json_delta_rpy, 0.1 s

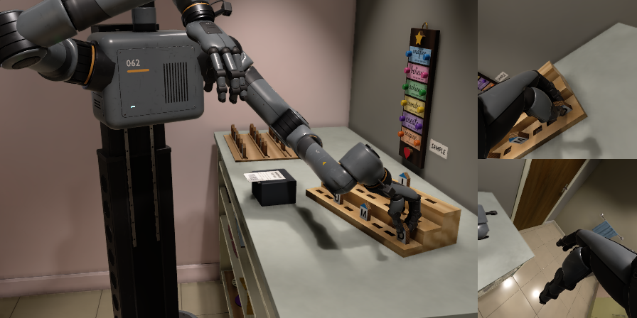R 505 -21 1240, 0 0 -100, 100 0 0, 96, tips 17 -13 122, 29 106 123, 6 107 125, -18 107 121. L 628 410 882, 2 12 -99, -14 -98 -13, 7, tips 16 -36 124, 25 -59 124, 6 -59 125, -14 -43 56. Base. Camera 1330 -487 1400, -81 50 -30, 52 85 -1

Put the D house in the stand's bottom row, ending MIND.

{"left": {"grip": 0.00, "thumb": {"thumb_x": -3.0, "thumb_y": 13.0, "thumb_z": 4.0}, "index": {"index_x": 1.0, "index_y": -6.0, "index_z": 2.0}, "middle": {"middle_x": 0.0, "middle_y": -6.0, "middle_z": 3.0}}}
